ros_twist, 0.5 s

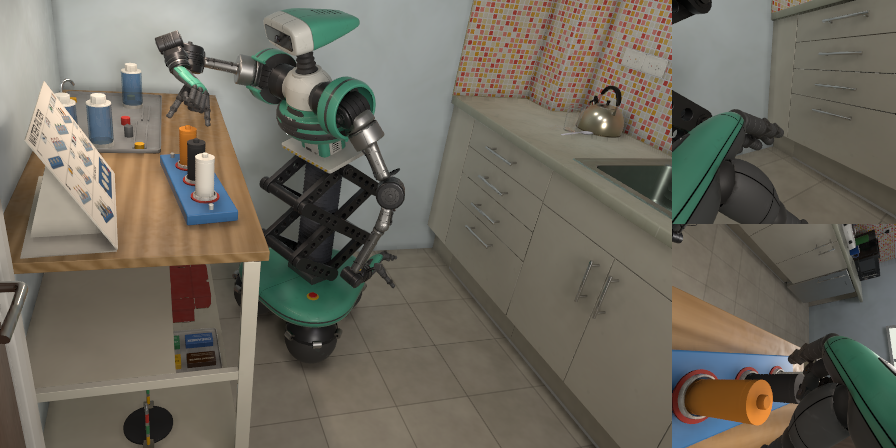R 568 65 1015, 41 26 -88, -54 84 -1, 71, tips 15 -12 123, 15 106 124, 6 43 76, -10 40 66, -22 39 59. L -112 350 433, -77 32 -55, 60 63 -48, 96, tips 15 12 123, 21 -106 124, 4 -106 125, -13 -107 122, -28 -104 102. Base. Camera 1308 1432 1532, -63 -62 -47, -74 66 12

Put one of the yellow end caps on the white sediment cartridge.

right_twist: {linear: {x: 0.015, y: -0.104, z: 0.051}, angular: {x: -0.02, y: 0.22, z: -0.36}}
right_gripper: {position: 0.037}
right_thumb: {thumb_x: 0.000, thumb_y: 0.051, thumb_z: 0.002}
right_index: {index_x: 0.000, index_y: -0.049, index_z: 0.003}
right_middle: {middle_x: 0.000, middle_y: 0.000, middle_z: 0.000}
right_ring: {ring_x: 0.000, ring_y: 0.000, ring_z: 0.000}
right_little: {little_x: 0.000, little_y: 0.000, little_z: 0.000}
left_twist: {linear: {x: 0.000, y: 0.000, z: 0.000}, angular: {x: 0.00, y: 0.00, z: 0.00}}
left_gripper: {position: 0.096}
left_thumb: {thumb_x: 0.000, thumb_y: 0.000, thumb_z: 0.000}
left_index: {index_x: 0.000, index_y: 0.000, index_z: 0.000}
left_middle: {middle_x: 0.000, middle_y: 0.000, middle_z: 0.000}
left_ring: {ring_x: 0.000, ring_y: 0.000, ring_z: 0.000}
left_little: {little_x: 0.000, little_y: 0.000, little_z: 0.000}
cmd_vel: {linear: {x: 0.000, y: 0.000}, angular: {z: 0.000}}
